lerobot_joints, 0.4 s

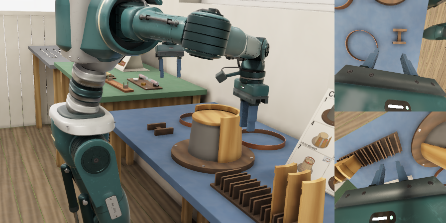R joints 92 89 -104 124 -97 81 -135, 327 -385 1001, 0 -1 -100, 16 99 -1, 30. L joints 91 62 -99 114 -81 73 -53, 401 219 1023, -4 -25 -97, -98 22 -1, 61. Torso joints 489. Base. Camera -355 -1211 1330, 45 85 -28, 89 -45 4
{"right_j1.pos": 92.3, "right_j2.pos": 88.9, "right_j3.pos": -103.7, "right_j4.pos": 123.9, "right_j5.pos": -96.9, "right_j6.pos": 81.0, "right_j7.pos": -135.0, "right_grip.pos": 28, "left_j1.pos": 91.4, "left_j2.pos": 62.1, "left_j3.pos": -99.2, "left_j4.pos": 114.3, "left_j5.pos": -81.5, "left_j6.pos": 72.9, "left_j7.pos": -52.9, "left_grip.pos": 55, "t1.pos": 488.8, "forward.pos": 0.0, "left.pos": 0.0, "turn_left.pos": 0.0}

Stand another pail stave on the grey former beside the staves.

{"right_j1.pos": 91.7, "right_j2.pos": 100.1, "right_j3.pos": -101.8, "right_j4.pos": 113.9, "right_j5.pos": -97.0, "right_j6.pos": 81.9, "right_j7.pos": -153.3, "right_grip.pos": 30, "left_j1.pos": 91.6, "left_j2.pos": 62.1, "left_j3.pos": -99.1, "left_j4.pos": 114.4, "left_j5.pos": -81.2, "left_j6.pos": 73.2, "left_j7.pos": -52.8, "left_grip.pos": 55, "t1.pos": 486.1, "forward.pos": 0.0, "left.pos": 0.0, "turn_left.pos": 0.0}
